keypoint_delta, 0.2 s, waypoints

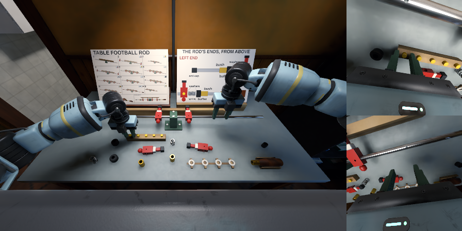R 223 398 376, 0 100 1, 100 0 0, 48. L -219 489 333, 1 100 1, 100 -1 0, 28. Base. Head 0 46. Camera 1429, 0 72 69, 100 0 0

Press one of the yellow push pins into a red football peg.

L500493500500501500500501500 B500500500
